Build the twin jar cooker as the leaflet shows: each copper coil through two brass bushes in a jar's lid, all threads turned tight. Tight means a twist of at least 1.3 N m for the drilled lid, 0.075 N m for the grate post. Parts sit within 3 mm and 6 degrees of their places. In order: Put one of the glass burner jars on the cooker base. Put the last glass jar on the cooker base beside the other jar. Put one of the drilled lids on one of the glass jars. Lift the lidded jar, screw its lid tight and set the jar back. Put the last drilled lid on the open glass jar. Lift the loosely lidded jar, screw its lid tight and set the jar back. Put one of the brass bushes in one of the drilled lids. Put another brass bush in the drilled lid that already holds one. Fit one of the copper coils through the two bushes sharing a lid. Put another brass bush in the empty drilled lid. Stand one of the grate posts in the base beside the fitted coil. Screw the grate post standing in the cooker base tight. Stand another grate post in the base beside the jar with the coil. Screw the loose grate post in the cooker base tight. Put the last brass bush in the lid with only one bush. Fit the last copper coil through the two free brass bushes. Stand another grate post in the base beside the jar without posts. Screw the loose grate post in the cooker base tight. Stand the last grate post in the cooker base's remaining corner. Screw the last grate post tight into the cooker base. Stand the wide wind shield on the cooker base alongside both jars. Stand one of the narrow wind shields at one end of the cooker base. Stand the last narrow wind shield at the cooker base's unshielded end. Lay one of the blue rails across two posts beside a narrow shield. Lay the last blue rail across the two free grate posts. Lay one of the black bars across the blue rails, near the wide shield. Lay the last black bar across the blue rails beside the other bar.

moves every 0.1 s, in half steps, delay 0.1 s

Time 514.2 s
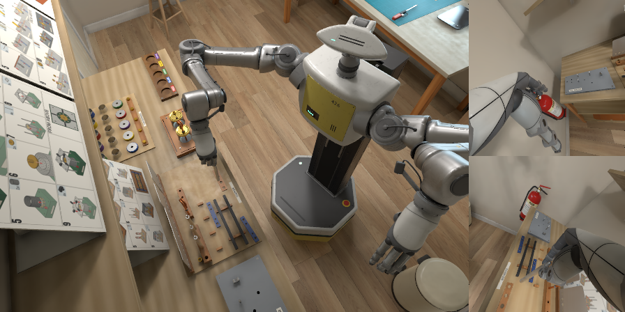C558 R458735392499600499520500402002t516536634i517560635m507548568r489547560e439704502 L575694301500600500559500581104t509510633i525388635m506387636r489387631e676660346

R477498612502482496500
R462500608503480498500
R448500602502480499500
R436500594502478499500
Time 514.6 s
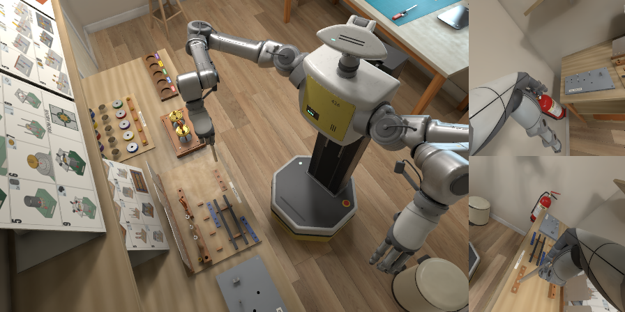C558 R452735417499600499534500406002t516536634i517560635m507548568r489547560e449698529 L575694302500600500559500581104t509510633i525388635m506387636r489387631e676660346

R427502585502478499500
R419508576502478499500
R412518569503478501500e505506511
R408528557503480501500e493516493
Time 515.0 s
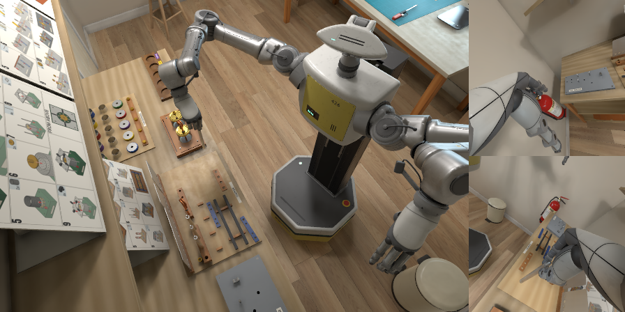C558 R439736432500600499546499411002t516536634i517560635m507548568r489547560e453697535 L575694302500600500559500581104t509510633i525388635m506387636r489387631e675660346

R406538546503482501500e482528476
R408546535503482501500e478538467 Le497508495
R411548529503484501500e474540457
R425542521501488502500e475534459
